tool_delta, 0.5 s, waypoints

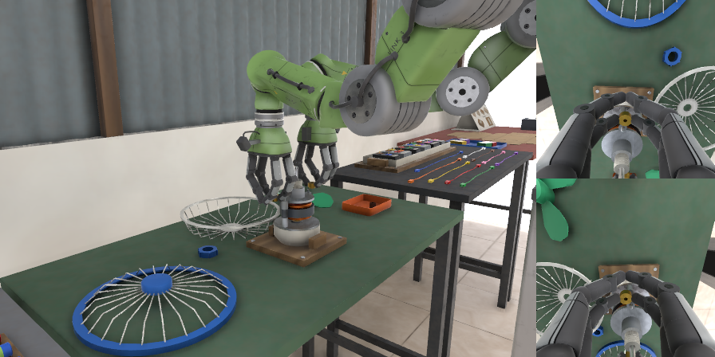R 116 241 984, 0 100 0, 74 1 -67, 0, tips 18 -6 146, 18 7 146, -18 15 146, -18 -16 146. L 0 241 848, -1 100 1, -75 -1 66, 0, tips 19 6 147, 18 -6 147, -18 -16 146, -18 15 147. Base. Camera 1143, 0 23 97, 100 1 0

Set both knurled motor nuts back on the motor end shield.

R474508481498500499501t500502499i500497499m500496498r500504498 L471496483501500500500t500498499i500504497m500505499r500496498 B500500500
